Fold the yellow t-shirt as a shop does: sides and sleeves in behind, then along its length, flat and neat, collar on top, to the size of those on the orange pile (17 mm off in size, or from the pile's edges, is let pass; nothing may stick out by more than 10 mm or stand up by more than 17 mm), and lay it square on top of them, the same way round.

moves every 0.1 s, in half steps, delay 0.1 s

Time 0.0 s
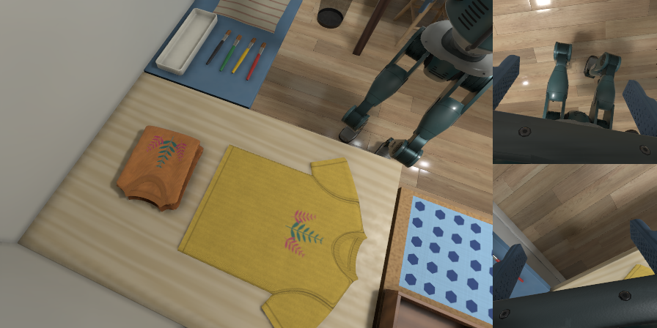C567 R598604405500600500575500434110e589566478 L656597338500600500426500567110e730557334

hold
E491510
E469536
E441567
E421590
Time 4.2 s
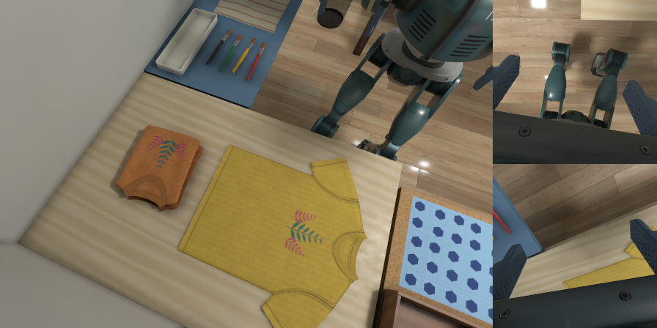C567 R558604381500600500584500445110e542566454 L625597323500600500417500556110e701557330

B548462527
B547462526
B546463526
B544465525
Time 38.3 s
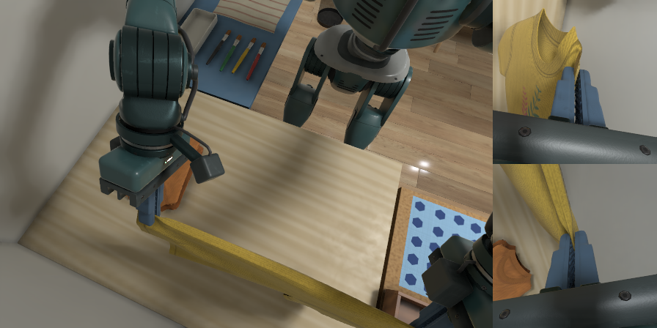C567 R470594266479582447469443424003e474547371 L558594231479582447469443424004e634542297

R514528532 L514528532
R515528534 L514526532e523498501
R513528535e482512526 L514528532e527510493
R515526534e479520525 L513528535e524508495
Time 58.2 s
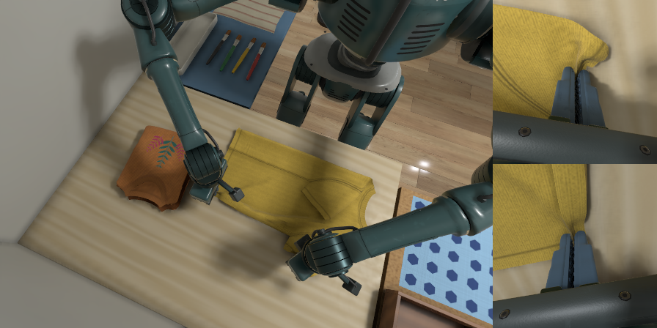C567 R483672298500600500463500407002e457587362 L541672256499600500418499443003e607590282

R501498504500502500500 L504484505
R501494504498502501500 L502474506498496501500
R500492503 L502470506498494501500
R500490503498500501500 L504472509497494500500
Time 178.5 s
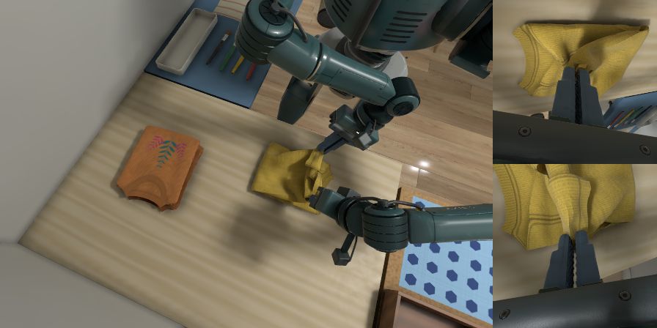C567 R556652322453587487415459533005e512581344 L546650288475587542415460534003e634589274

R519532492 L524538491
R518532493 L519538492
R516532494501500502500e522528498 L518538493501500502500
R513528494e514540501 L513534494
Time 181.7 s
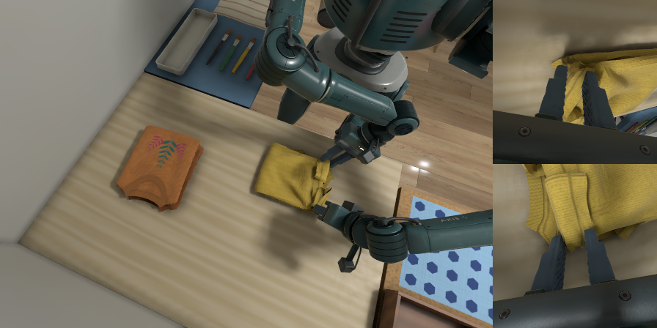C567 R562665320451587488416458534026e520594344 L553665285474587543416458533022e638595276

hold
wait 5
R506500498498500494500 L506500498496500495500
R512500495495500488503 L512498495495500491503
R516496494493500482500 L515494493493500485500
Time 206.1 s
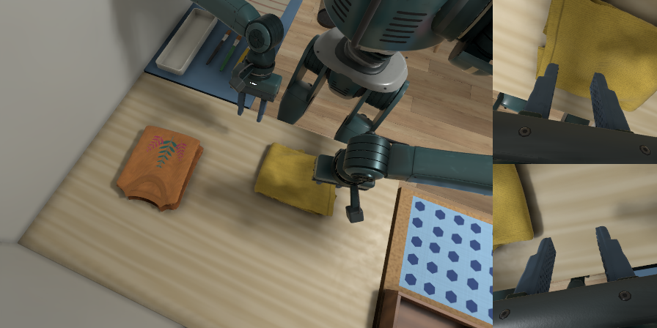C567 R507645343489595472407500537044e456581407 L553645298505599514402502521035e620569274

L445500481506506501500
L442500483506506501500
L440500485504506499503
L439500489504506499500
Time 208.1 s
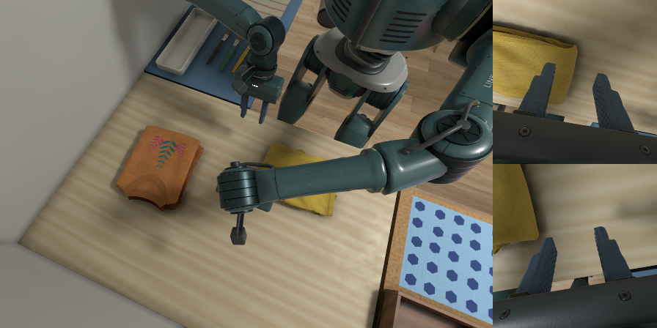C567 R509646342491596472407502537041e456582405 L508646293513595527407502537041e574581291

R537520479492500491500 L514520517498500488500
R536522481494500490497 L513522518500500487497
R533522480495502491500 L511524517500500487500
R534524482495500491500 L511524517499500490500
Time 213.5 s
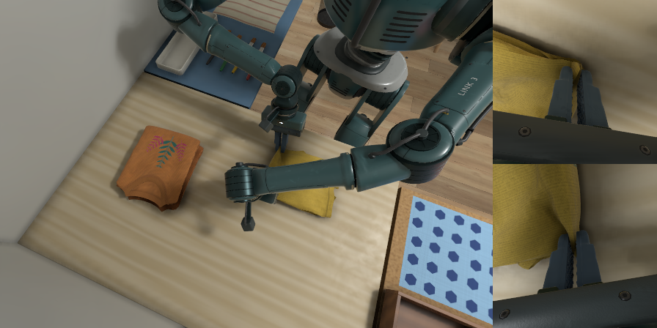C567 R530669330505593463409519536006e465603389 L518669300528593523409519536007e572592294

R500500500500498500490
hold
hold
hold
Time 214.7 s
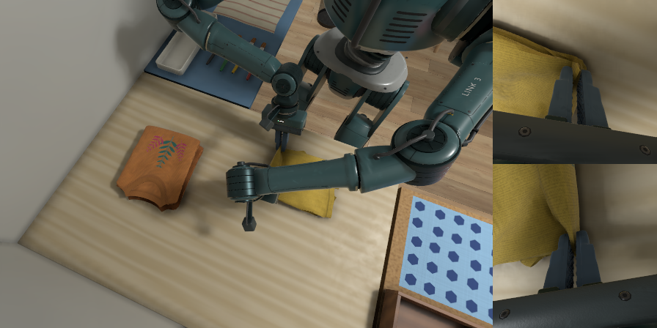C567 R530667330505593463408519536005e464601389 L518667300528593523408518536007e573590293

R498472501 L502470499
R501472502501500502500 L500472500501500502500
R500470500501500502500 L498472501
R500470500501500504500 L500470500501500502500
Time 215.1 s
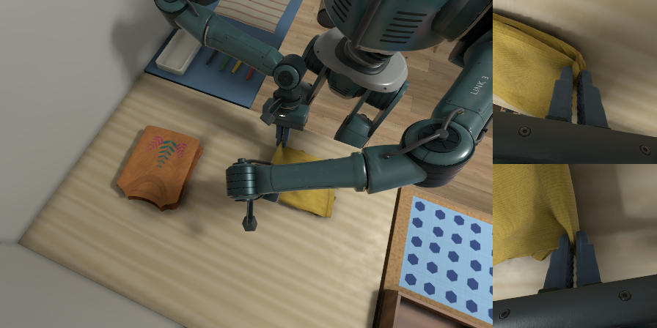C567 R530660330504593464409518537005e464598388 L518660300527593525408517536007e575587291

R500470500e499476490 L500470500503500503500
R500472500503500503500 L499470498501500504500
R498472501503500503500 L497470500501502504500
R497472500 L498472501
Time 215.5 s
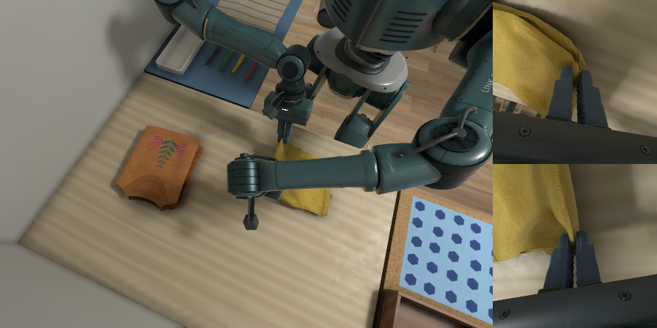C567 R530654331502593465408516537005e464593386 L518654300525593525408515536007e576583289

R497472500501500504500 L500472500503500503500
R500470500 L500470500
R501472502503500503500 L500472500503500503500
R500474500 L498476501
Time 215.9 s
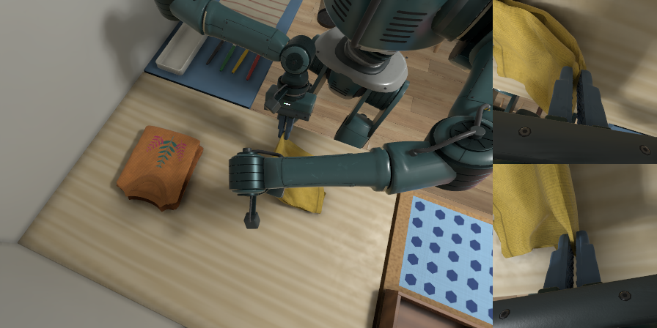C567 R530649331499594465408513537005e464590385 L518649300523594526408513537007e578580288

R499478498500500503500 L499478498500500503500
R500484500500500503500 L500484500
R500490500 L500490500501500502500
hold
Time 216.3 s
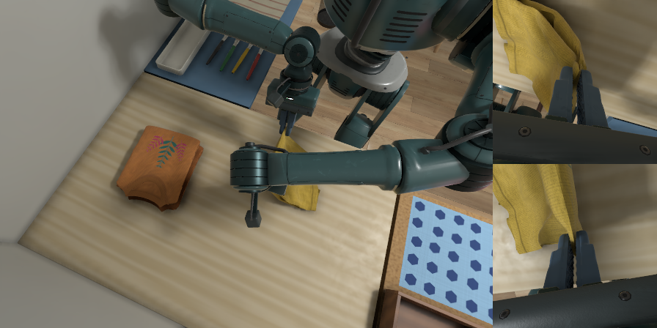C567 R530643331498594466408511537005e464587384 L518643300521594526408511537007e580577287

hold
hold
hold
R498486501501500502500 L498486501
R498472501 L497472503500500503500
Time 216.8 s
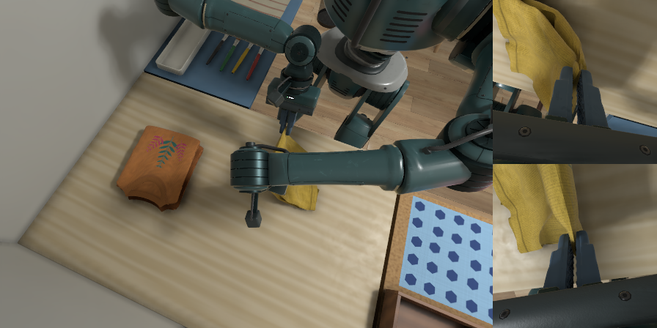C567 R530643331498594466408511537005e464587383 L518643300521594527408510537007e580577287

R497456500501500504500e504466492 L494456502501500504500
R494448499502500506500e502458490 L494448499501500504500
R493444501502500506500e502458493 L493444501501500504500e504468502
R493446501502500506500 L493446501502500506500
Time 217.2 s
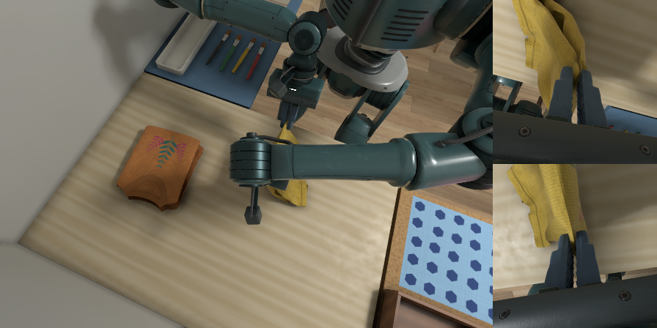C567 R529634331495594467407508537005e464580382 L516634300519594527407508537007e581573286

R490446501502500506500 L492444499502498506500
R487450500504498507500 L493450498502496506500
R483452498504492507500 L489452496502492506500
R477454498502486509500 L486454496504486507500
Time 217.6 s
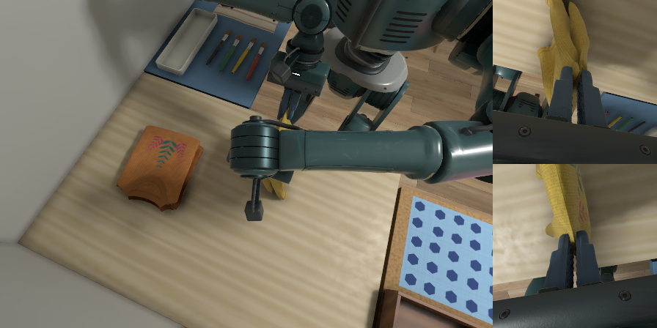C567 R527623331491594468407503536005e465573382 L515623300515595529407503536007e582567286

R469458497502482509500 L484456493502482509500
R462460495502482509500 L483460488502482509500
R461466494504484507500 L484466487502484509500
R465472495504486507500 L485472489502486506500
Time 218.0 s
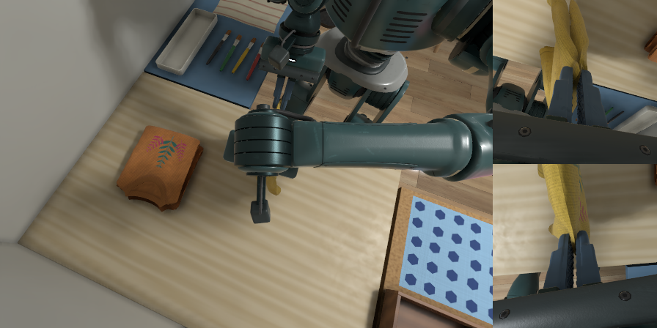C567 R521614330489594469403497525005e463568387 L512614299506595532403498525007e584564286

R473480496502490506500 L488480492501490504500
R482486497501494504500 L491486495501494504500
R490492498
hold
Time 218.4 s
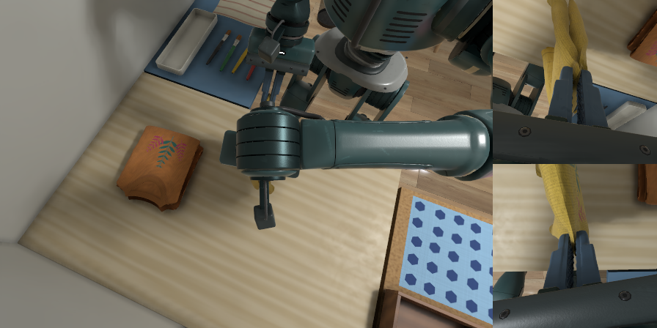C567 R515609329488595470402493517005e462566391 L509609297500594533402493517007e584562286

L500500500500498500500
hold
hold
hold
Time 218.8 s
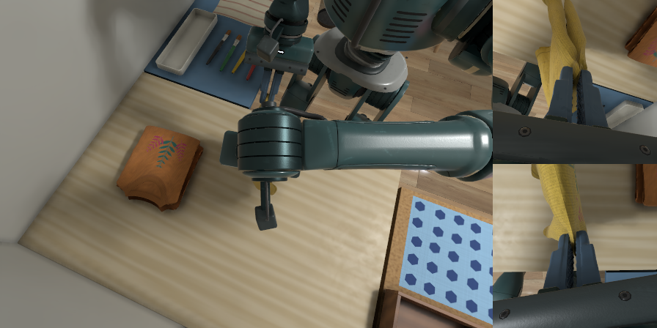C567 R514608329488594470402493517005e462566391 L509609297499594533402493516007e584562286

hold
hold
hold
hold
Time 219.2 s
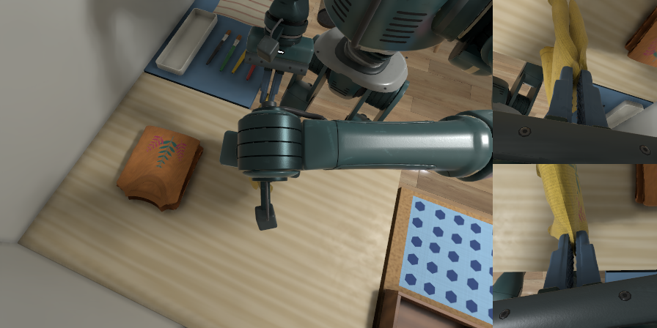C567 R514608329488594470402493517005e462566391 L509609297499594533402493516007e584562286

hold
hold
hold
hold
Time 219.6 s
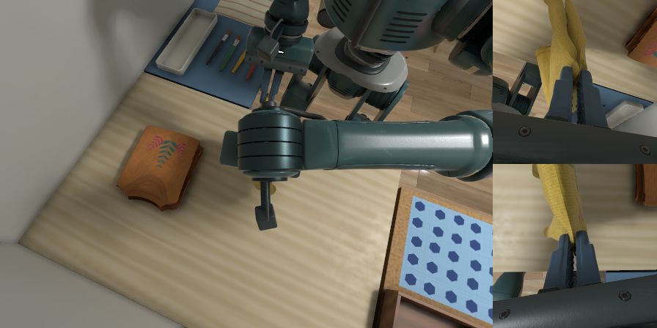C567 R515609329488594470402493517005e462566391 L509609297499594533402493516007e584562286

hold
hold
hold
hold
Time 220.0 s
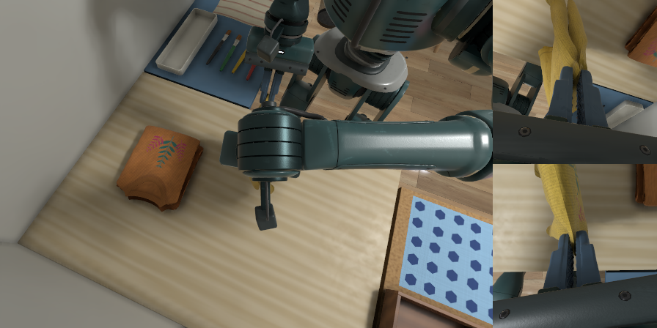C567 R515609329488594470402493517005e462566391 L509609297499594533402493516007e584562286

hold
hold
hold
hold
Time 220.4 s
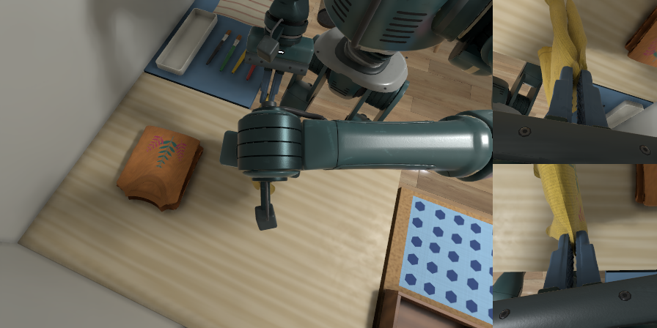C567 R515609329488594470402493517005e462566391 L509609297499594533402493516007e584562286

hold
hold
hold
hold
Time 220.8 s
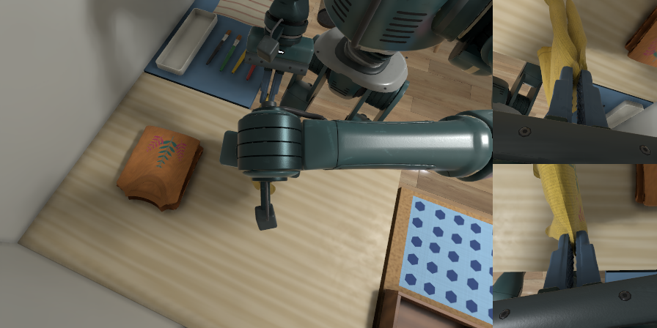C567 R515609329488594470402493517005e462566391 L509609297499594533402493516007e584562286

hold
hold
hold
hold
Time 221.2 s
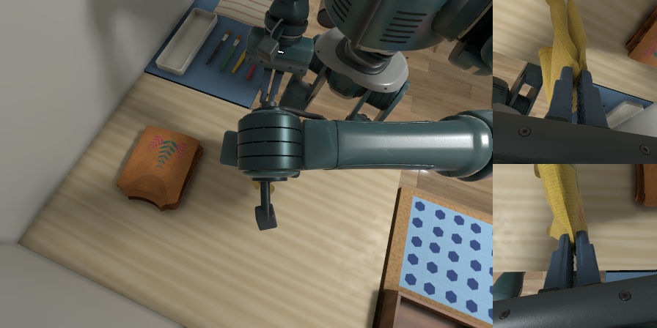C567 R515609329488594470402493517005e462566391 L509609297499594533402493516007e584562286

hold
hold
B500500499
B503499491
B508496477
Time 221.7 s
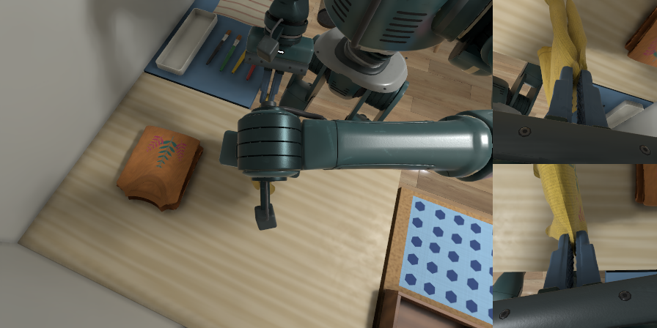C567 R514609329488594470402493517005e462566391 L509609297499594533402493516007e584562286

B512495466
B511495469
B506498484
hold
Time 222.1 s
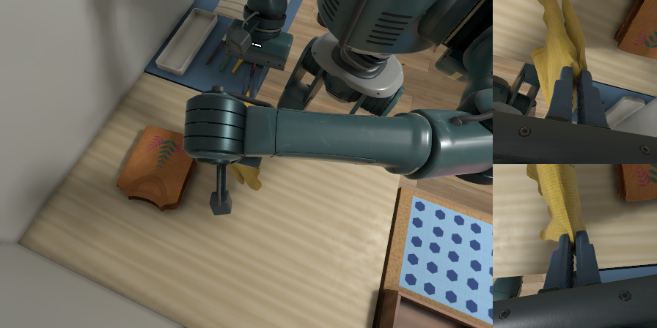C567 R504609333486595471404493526005e458566399 L496609302502594533403493525007e572562284

hold
hold
hold
hold
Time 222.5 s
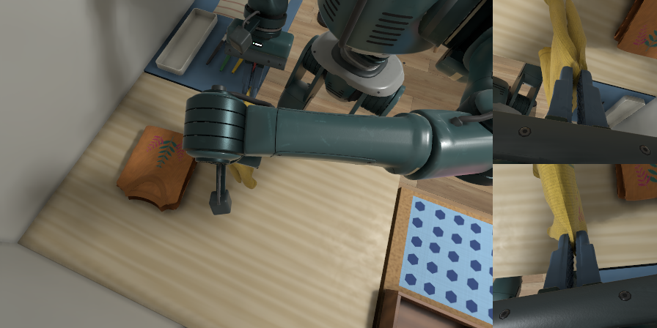C567 R505609333485594471404493525005e458566399 L497609302502594533403493525007e571562284

hold
hold
hold
hold
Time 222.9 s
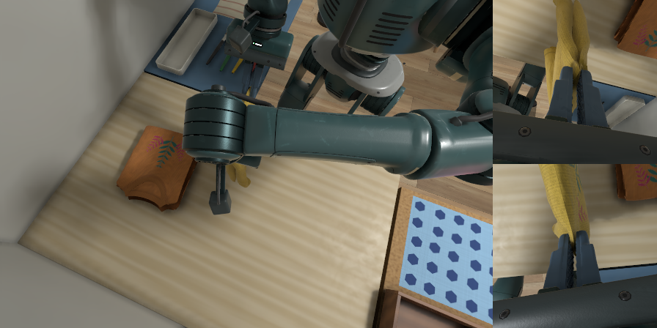C567 R505609333485594471404493525005e458566399 L497609302502594533403493525007e571562284

hold
hold
hold
hold
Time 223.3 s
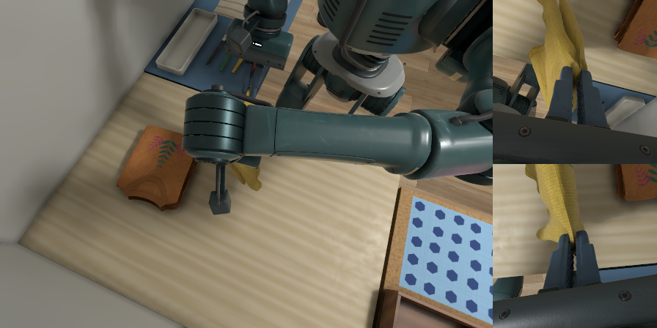C567 R505609333485594471404493525005e458566399 L497609302502594533403493525007e571562284

hold
hold
hold
hold
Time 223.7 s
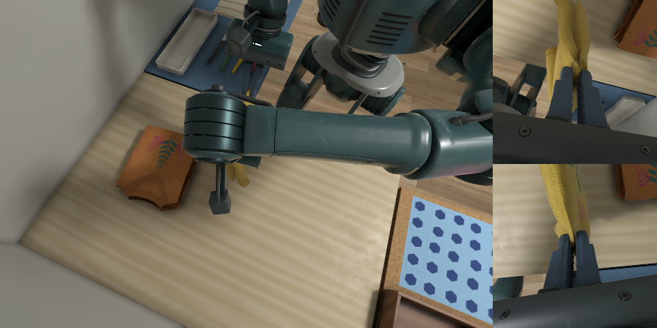C567 R505609333485594471404493525005e458566399 L497609302502594533403493525007e571562284

hold
hold
hold
hold
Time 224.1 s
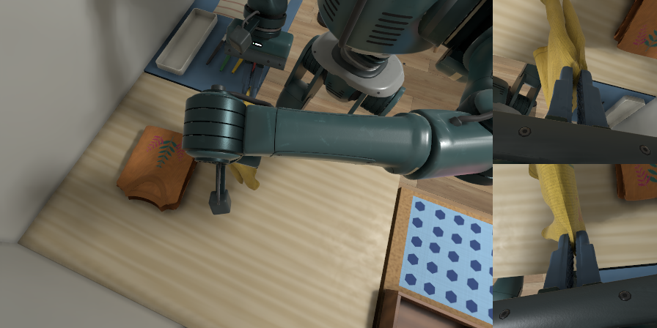C567 R505609333485594471404493525005e458566399 L497609302502594533403493525007e571562284

hold
hold
hold
hold
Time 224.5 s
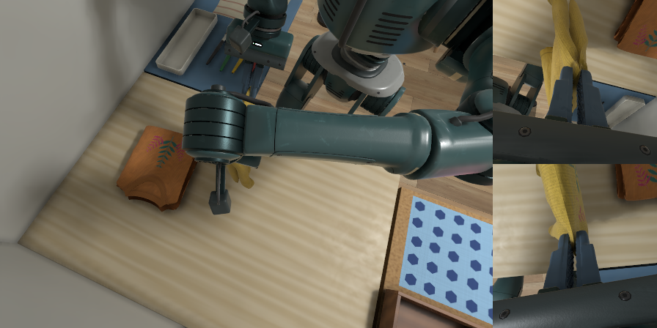C567 R505609333485594471404493525005e458566399 L497609302502594533403493525007e571562284

hold
hold
hold
hold
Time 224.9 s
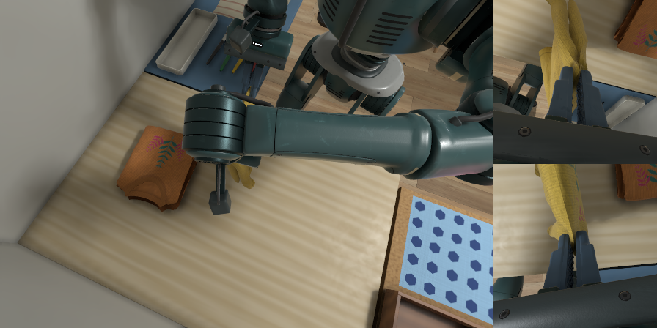C567 R505609333485594471404493525005e458566399 L497609302502594533403493525007e571562284

hold
hold
hold
hold
